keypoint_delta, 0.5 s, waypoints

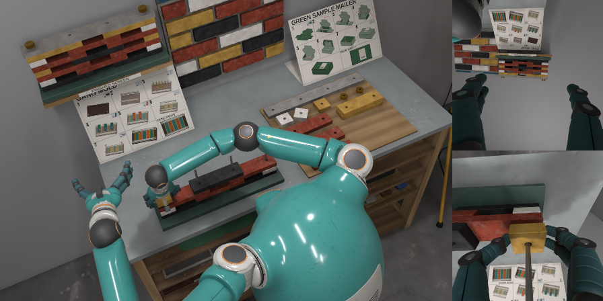R -352 1299 911, -14 94 31, -92 0 -40, 49, tips 0 -33 145, 12 33 147, -12 33 146. L -437 961 760, -27 24 93, -96 0 -28, 126, tips 0 75 145, 12 -74 147, -12 -74 147. Base. Camera 1421, -8 76 65, 99 10 0

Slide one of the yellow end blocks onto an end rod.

R500511500487500494514500506t500518496i500484497m500485497 L500500500 B500500500
